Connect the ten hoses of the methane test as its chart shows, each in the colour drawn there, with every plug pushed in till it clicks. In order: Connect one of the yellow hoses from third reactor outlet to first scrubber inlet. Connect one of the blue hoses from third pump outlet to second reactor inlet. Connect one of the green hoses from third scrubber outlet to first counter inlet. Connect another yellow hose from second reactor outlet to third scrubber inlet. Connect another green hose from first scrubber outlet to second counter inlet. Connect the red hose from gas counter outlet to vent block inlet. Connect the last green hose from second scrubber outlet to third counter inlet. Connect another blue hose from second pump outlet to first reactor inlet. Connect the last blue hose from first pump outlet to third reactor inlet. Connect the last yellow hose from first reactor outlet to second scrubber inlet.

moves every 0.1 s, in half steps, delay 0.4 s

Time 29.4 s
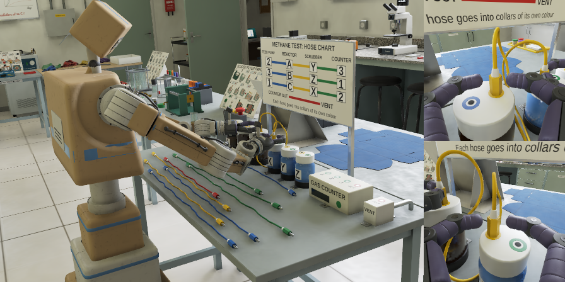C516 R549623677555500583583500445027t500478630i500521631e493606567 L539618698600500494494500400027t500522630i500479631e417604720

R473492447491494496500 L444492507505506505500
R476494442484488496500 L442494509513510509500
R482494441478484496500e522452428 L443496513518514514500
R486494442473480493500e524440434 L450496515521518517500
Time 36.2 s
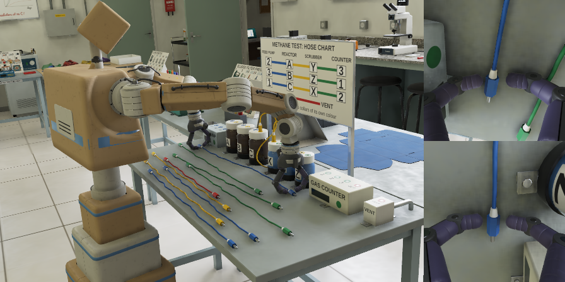C516 R554657614500600500596500529026t500478630i500521631e510564591 L474657764510599508422513438026t500522630i500479631e417568748

hold
hold
hold
Rt500506500i500494500 Lt500495500i500505500
hold
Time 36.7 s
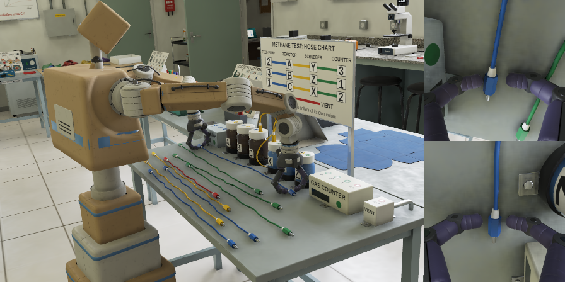C516 R554657615500600500596500529026t500478630i500521631e510564590 L474657765510599508423513438026t500522630i500479631e416568749

Lt500495500i500505500
Rt500503500i500494499 Lt500497500i500505500
Ri500494499 Lt500498500i500505500
Rt500502500 Lt500498500i500505500
Rt500503500i500495500 Lt500497500i500505500
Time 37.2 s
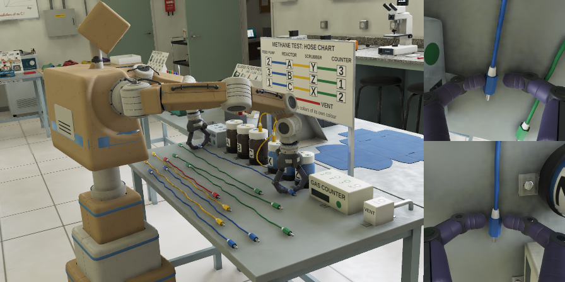C516 R554657615500600500596500529017t500483630i500517631e510564590 L474657765510599508422513438019t500517630i500482631e416568749

Rt500501500i500500501 Lt500501500i500501499
Rt500505496i500490494 Lt500496496i500509494
Rt500512491i500481486 Lt500498498i500505497
Rt500517488i500474479 Lt500497499i500505498
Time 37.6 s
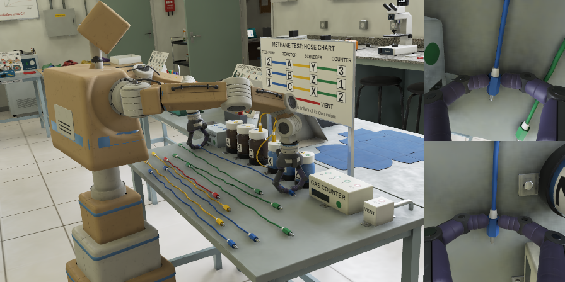C516 R554657615500600500596500529010t500485630i500512631e510564590 L474657765510599508422513438012t500515630i500487631e416568749

Lt500497499i500505498
Rt500518488i500473480 Lt500496499i500506498
Lt500496498i500507497
Lt500495498i500508496
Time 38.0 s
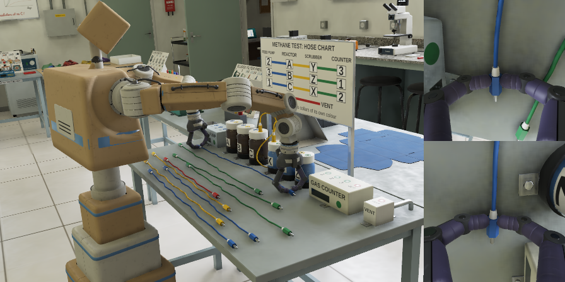C516 R554657615500600500596500529008t500486630i500511630e510564590 L474657765510599508422513438009t500514629i500489630e416568749

Li500509495
Lt500494497i500510494
R494490502 L495492497499500498500
R493482506504500499500 L497484497497500497500t500493497i500512494
